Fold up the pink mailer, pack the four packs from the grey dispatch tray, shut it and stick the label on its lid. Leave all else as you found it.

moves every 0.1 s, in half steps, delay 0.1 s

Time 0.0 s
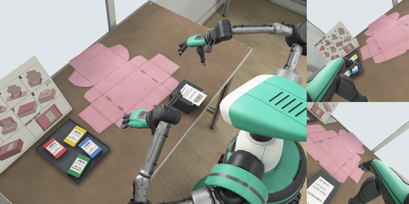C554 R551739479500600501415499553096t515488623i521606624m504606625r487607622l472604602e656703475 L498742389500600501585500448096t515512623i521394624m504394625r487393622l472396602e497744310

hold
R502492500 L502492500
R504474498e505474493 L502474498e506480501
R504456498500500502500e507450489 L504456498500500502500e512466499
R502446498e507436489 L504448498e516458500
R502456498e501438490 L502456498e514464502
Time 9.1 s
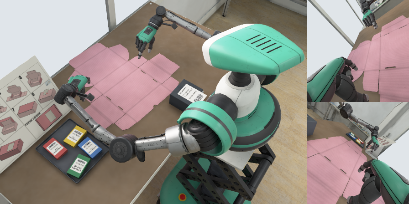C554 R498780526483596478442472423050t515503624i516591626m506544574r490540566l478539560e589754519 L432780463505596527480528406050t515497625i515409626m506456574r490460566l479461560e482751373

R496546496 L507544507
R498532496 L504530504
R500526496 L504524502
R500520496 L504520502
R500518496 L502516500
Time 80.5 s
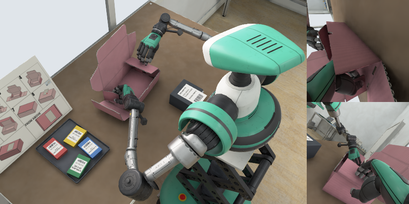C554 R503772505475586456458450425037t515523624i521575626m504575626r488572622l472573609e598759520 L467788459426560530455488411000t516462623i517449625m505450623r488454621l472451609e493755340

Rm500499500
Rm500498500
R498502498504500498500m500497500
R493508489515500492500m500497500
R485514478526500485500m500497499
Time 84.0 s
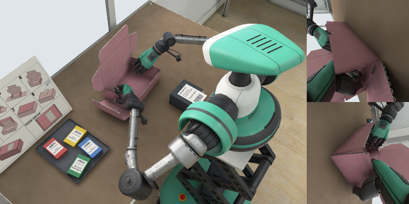C554 R493789508447580530451500413020t515532623i521568625m504566625r488563621l472564609e611760522 L467788459426560529456488411000t517462624i523449626m505451623r488455621l472451609e493756340

R500500504508502517500i499489498m501495499l501499500
R501502506508500515500t499510497r500499500
R501506506508500513500
R503508506508500513500
R502508504508500513500t498512497l500499500
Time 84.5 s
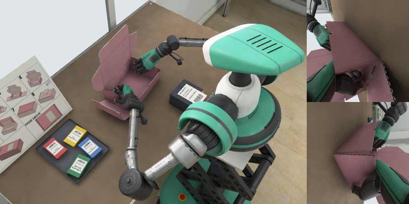C554 R492788508439571535450500413018t517532623i521566625m505564625r488562621l473563609e614761521 L467788459426560529456488411000t517462624i523449626m505451623r488454621l472451609e493756340

R502510504508498513500
R502512504508498513500
R502514504505498511500t497512496i500490497m500496499l500498500
Lt497483494i496514494r500502499
hold
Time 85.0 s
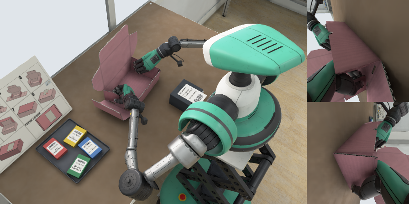C554 R492787508437568537449501414016t517532624i521565625m505563624r488562621l473561609e615761521 L467788459426561529456488411000t517462624i523449626m505451623r488455621l472451609e493756340

hold
Rt496512496i499491498 Li499515493
hold
R502516504508496517500
R502516504513498525500 Li503516493
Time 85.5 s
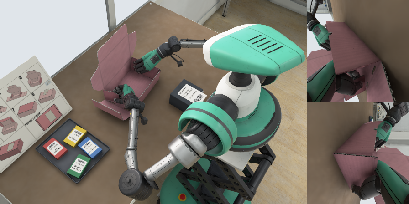C554 R492787508437568538449501414015t517533624i521564625m505562624r488562621l473560609e616761521 L467788459426561529455488411000t514462624i517449625m505450623r488454621l472451609e493756341

R502520504511498521500t500513496
R504522504506496515500
Rt500514496i500492498m500497500l500499500
hold
R504524504505494511500t499517494i499491497m500497499
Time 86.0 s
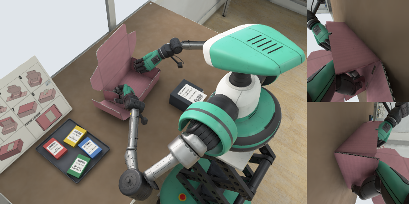C554 R492786509434563541448501414013t518533624i521562625m505560624r488562621l473560609e617762520 L467788459426561529456488411000t514462624i517449625m505450623r488454621l472451609e493756341

R502524504498494500500t501528488i499485494m500494497r500498500
R504522504493494489500t502532485i499483493m500493497
R504518502490494487500t503533484i499483493m500493497r500498500l500499500
R502514498488494487500t505530485m500493497r500498499
Rt506528486m500493497r500498499l500499500
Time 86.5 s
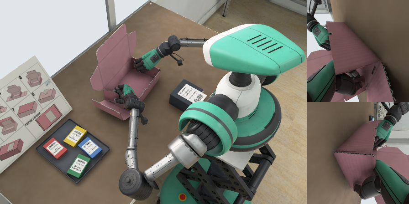C554 R493788510441572537449502414004t513538622i520557624m504558623r488560621l473559609e613760522 L467788459426561529455488411000t514462624i517449625m505450623r488454621l472451609e493756340

R501510494496496498500t507527487
Rt508527487i501485494r500499500
hold
hold
hold
R501512494503498506500t508525489i498488495m501494498r500499500 Lt501483493
